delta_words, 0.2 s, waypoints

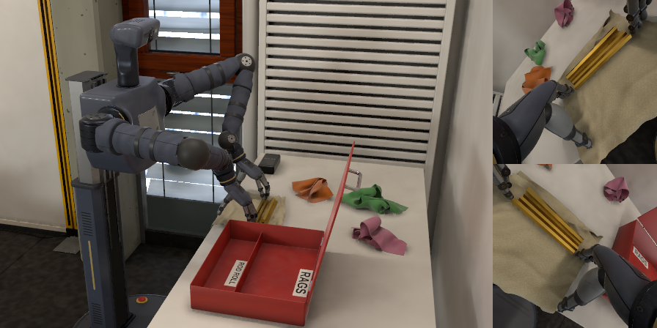R -33 918 1767, -25 97 0, 95 25 -17, 96, tips 15 -12 123, 21 104 125, 4 106 125, -13 107 121, -28 104 102. L 18 930 1986, -3 100 6, -92 -5 38, 96, tips 15 12 123, 21 -106 124, 4 -107 125, -13 -107 122, -28 -104 102. Base. Camera 1747, 0 38 93, 100 0 0

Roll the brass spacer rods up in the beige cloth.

R right 4 away 8 tipaway 0t500500501i500502499m500500500r500500500l500500500 L left 1 near 8t500500500i501501500m499500500r500499499l501500500 B500500500
